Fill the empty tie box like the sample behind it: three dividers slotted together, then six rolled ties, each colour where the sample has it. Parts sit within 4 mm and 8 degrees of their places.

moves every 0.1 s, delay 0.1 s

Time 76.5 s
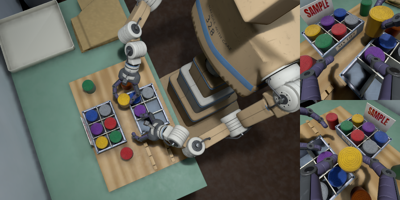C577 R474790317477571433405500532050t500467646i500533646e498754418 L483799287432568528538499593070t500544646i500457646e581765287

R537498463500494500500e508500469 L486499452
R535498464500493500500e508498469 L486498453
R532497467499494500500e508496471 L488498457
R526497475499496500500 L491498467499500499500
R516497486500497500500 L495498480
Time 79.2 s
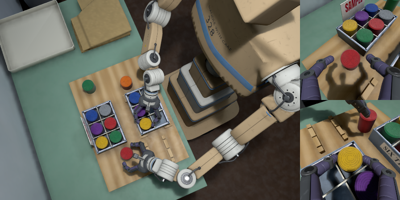C577 R493807297486571431402500520051t500466646i500534647e506756404 L475799261433569527537500593070t500544646i500457646e571751269

Rt500495500i500504500
Rt500494500i500507500
Ri500507500
Ri500508500
R501495501t500499500i500506500 L500500502
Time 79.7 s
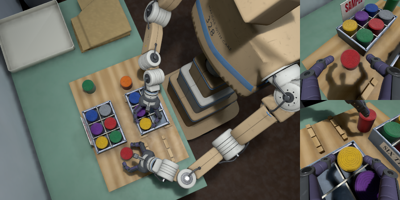C577 R493807297485571431402500521062t500459646i500538646e506756404 L476799261433569527537500593070t500544646i500457646e571751269

R500487501t500501500i500506500 L498505503
R499480501t500501500 L497510504t500498500i500503500
R500477502i500499500 L496514504t500494500i500510500
R500481502i500497500 L497514503t500495500i500505500
R501490502 L498512503t500495500i500505500
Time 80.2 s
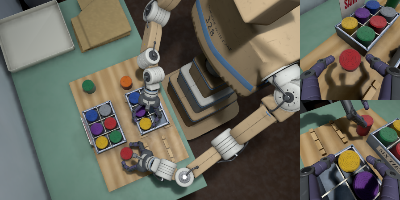C577 R493799297485571431402500521067t500460646i500543646e505755404 L474805262433569527537500593061t500540646i500462646e569750269

R501496501 L499508503t500495500i500505500
L500502502t500495500
Ri500499500 Lt500495500i500505500
Lt500498500i500503500
Lt500493498i500511498
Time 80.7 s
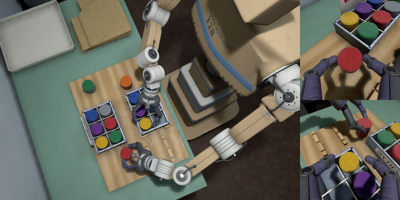C577 R493798297485571431402500521065t500460646i500541646e505755404 L473808262433569527537500593052t500535646i500466647e568750270

R498498503t500496500i500503500 L501494502t500488497i500519496
R493499507 L501487502t500486497i500521495
R484499514500501500500t500497500e491497509 L502475503t500486497i500521495
R473499523500502500500e487496516 L503460505i500521495
R465499528499503500500e486496521 L507458514
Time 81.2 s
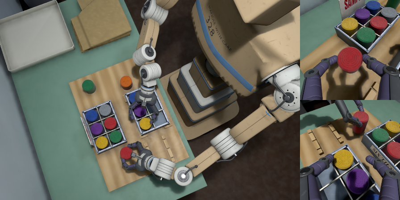C577 R486798302484571432403500523070t500456646i500543646e502755408 L473798263433569527537500593050t500533646i500467646e569751270

R462499530499503500500 L516471530t500486497
R461499531499503501500 L524484542
R460499532499503501500 L528492547e520523524
R460500532499503500500 L528496548e524520515
R460499530500503500500 L527498548e527516507
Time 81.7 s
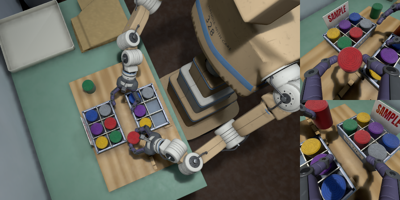C577 R464798318480570431404500528071t500456646i500543646e495752421 L485790283433569526536501593050t500533646i500467646e579762281

R461499529500503500500 L527499548e528512501
R461499530499503500500 L527498548e527509498
R461500530499503501500 L528498548e523508501
R461499530499503501500 L528499547e520509512
R461499530500504501500 L524499541e516509518
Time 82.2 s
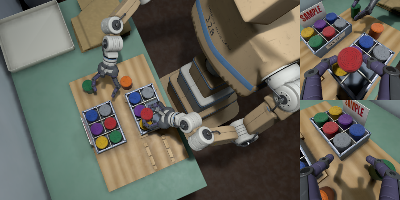C577 R441799334476569432406500533071t500456646i500543646e490747428 L499789309433569526537501593050t500533646i500467646e593768284

R464499529500503500500 L516498529e510506515
R467499525500503500500 L510499517e505504510
R478498517 L505499506
R488498510500501501500
R496498504
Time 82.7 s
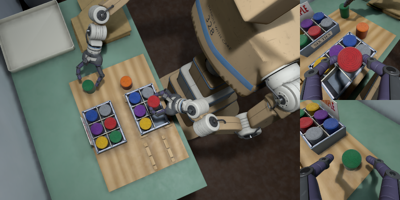C577 R426799345473568432407500537071t500456646i500543646e486741430 L503789317433569526537500593050t500533646i500467646e596770289

hold
hold
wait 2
R503498499 L501499499
R503498498 L501499498
hold
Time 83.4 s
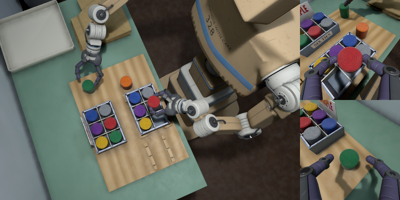C577 R426799345473568432407500537071t500456646i500543646e486742430 L503789317433569527537500593050t500533646i500467646e596770289

hold
hold
L501504501
L501511501
L501519500
L502524500
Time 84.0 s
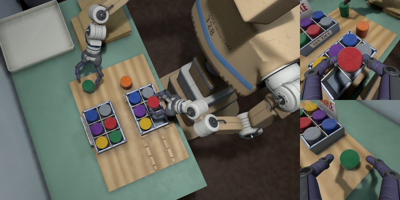C577 R426799345473568432407500537071t500456646i500543646e486742429 L503793317433570527537500593050t500533646i500467646e600771290

L502525500
L502525499
L501519499
L502512499t500489498i500516496
L502505500t500496499i500506499
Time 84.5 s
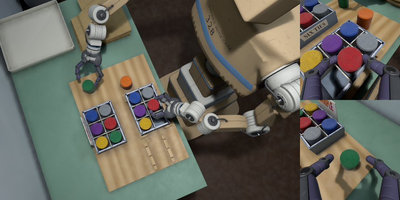C577 R426799345473568432407500537071t500456646i500543646e486742429 L503806317433570527537500593050t500533646i500467646e606771292

Lt500501500i500499500
L501500501t500503500i500497500
Lt500505500i500495500
Lt500506500i500494500
Lt500504500i500496500
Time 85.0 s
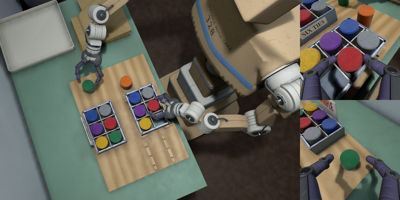C577 R426799345473568432407500537071t500456646i500543646e486742429 L503807317433569527537500593058t500538646i500463647e607771292

L501498500
R501502499 L501492500
R500507497t500502500i500497500 L501484499
R500512495t500503500i500495500 L502480499
R499515494t500501500i500499500 L501478499
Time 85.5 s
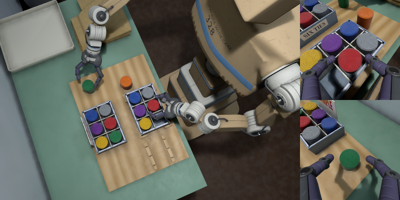C577 R426801344473568432407500537069t500457646i500542646e486742427 L503803317433569527537500593064t500541646i500460646e605771292

R499514496500501500500t500505500i500495500 L501484500
R500511497t500505500i500495500 L501493500
R501506499t500505500
Rt500505500i500495500
Rt500505500i500495500
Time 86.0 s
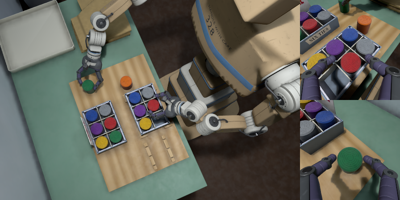C577 R425808342472568432407500538056t500463646i500536646e486742422 L503798316433569527537500593064t500541646i500460646e603771292

Rt500505500i500495500
Rt500503499
Rt500508498i500488498
R502496500t500513497i500480495 L502498497
R502489500t500513497i500479495 L502496490
R502479500t500515497i500479495 L503493480500498500500
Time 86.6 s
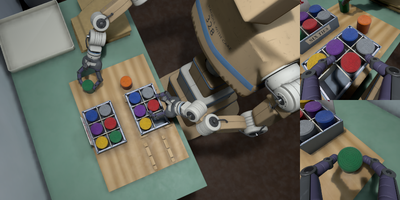C577 R425807342472568432407500538050t500466646i500533646e486742423 L503798315433569527537500593064t500541646i500460646e603771290

R504465499500499500500 L505490465500497500500
R510458496 L506487453500496500500
R524468489500498500500e499499512 L506486449500496499500e496487461
R537479483500497500500 L506486446500495499500e500480449
R544490479500497500500 L506486447500495499500e505475447
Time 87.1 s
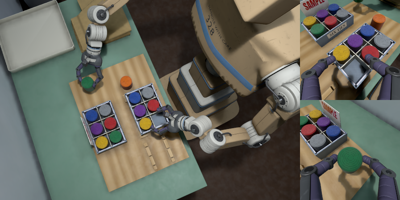C577 R432792339473568432407500536050t500467646i500533646e486742430 L506792294432570522531500595064t500541646i500460646e603765272

R548496478500497500500 L506485447500496499500e506476457
R549498478499497500500 L506485448500496500500e507474463
R548498478499497499500 L506486453499496500500e508476469
R547498478500497499500 L505490465499497500500
R547498478500497500500 L503492478500498500500
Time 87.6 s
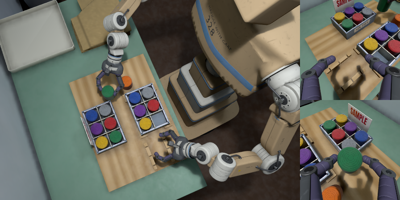C577 R457790327477568431405500532050t500467646i500533646e492750428 L509785266431570516523500597064t500541646i500460646e608753254

R547498479500497500500 L501496491
R547498479499496500500
R546498479499497500500
R547499479500497500500e512508481
R546498479500497500500e511506480
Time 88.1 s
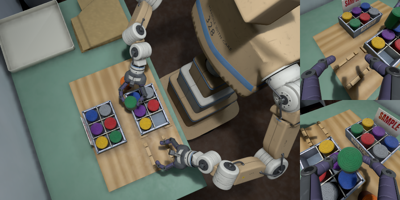C577 R482790315481568430404500526050t500467646i500533646e500756420 L509784262431570516522500597064t500541646i500460646e608752253

R546498479500497500500e513507480
R545498480500497500500e514506480
R540498483500497500500e513504482
R530498488e509502486
R518498493
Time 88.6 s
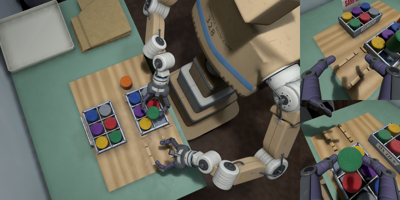C577 R506789305484569429402500521050t500467646i500533646e507759410 L509784262431570516522500597064t500541646i500460646e608752253

R508498497
hold
hold
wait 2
R500499502
R499499503 L501498503
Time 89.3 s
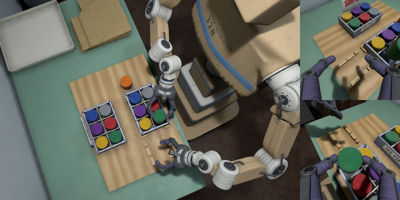C577 R509789303485569429402500521050t500467646i500533646e507759409 L509784262431570516522500597064t500541646i500460646e608752253

hold
hold
hold
R501504501
R501511501
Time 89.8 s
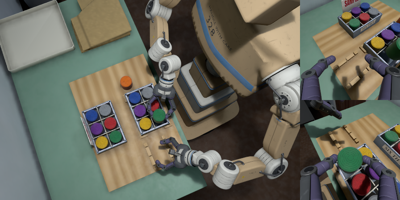C577 R508790303485569429402500521050t500467646i500533646e507759410 L509784263431570516522500597064t500541646i500460646e608752253

R501519501
R501524501
R501525502
R500524502
R500519502e500500500
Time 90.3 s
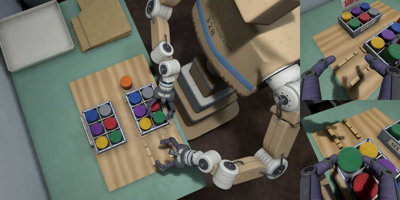C577 R509802303485569429402500521050t500467646i500533646e508760412 L509784263431570516522500597064t500541646i500460646e608752253

R501512501t500511498i500484497
R501505501t500504499i500494499
Rt500499500i500501500
R501499502t500497500i500503500
Rt500495500i500505500
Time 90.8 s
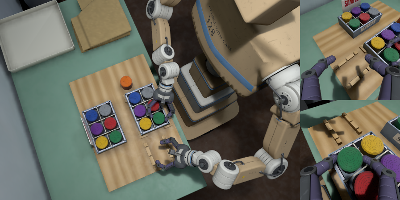C577 R509807303484569429402500521053t500465646i500535647e508760412 L509784263431570516522500597064t500541646i500460646e608752253

Rt500494500i500506500
Rt500496500i500504500
hold
R501499501t500498500
hold
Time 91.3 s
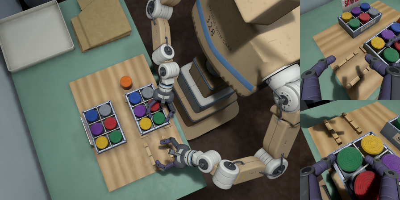C577 R508807303484569429402500521063t500461646i500540647e508760412 L509784263431570516522500597064t500541646i500460646e608752253

R501497501
R501491501t500497500
R500482503
R496471511t500500501
R492464521t500494500i500508500e491497513
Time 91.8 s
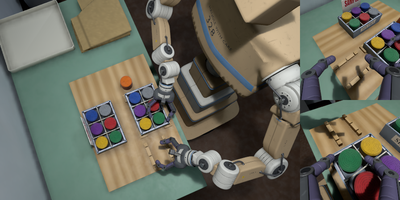C577 R508802304485569429402500521065t500458646i500540647e507760413 L509784263431570516522500597064t500541646i500460646e608752253

R487467532t500488500i500513500e489497522
R484473540e490498527
R483477542t500494500e490496527
R484479540e487492524
R488484531
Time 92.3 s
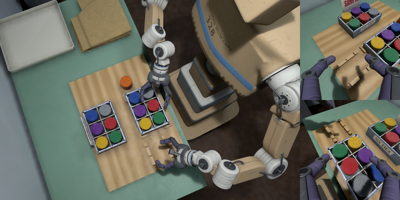C577 R501787322484568428402500521089t500447646i500552647e502758427 L509784263431570516522500597064t500541646i500460646e608752253

R492489520
R497494510
R500498503
hold
hold
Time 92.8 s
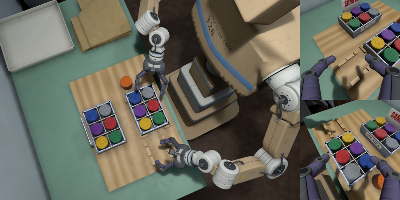C577 R498783329485569429402500521089t500447646i500552647e499756430 L509784263431570516522500597064t500541646i500460646e608752253

hold
hold
hold
hold
hold
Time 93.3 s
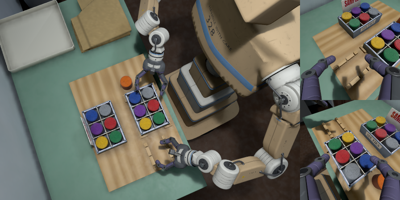C577 R498783329485569429402500521089t500447646i500552647e499756430 L509784263431570516522500597064t500541646i500460646e608752253

hold
hold
hold
hold
hold
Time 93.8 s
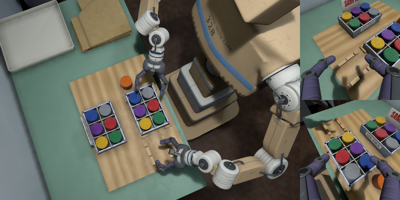C577 R498783329485569429402500521089t500447646i500552647e499756430 L509784263431570516522500597064t500541646i500460646e608752253

done
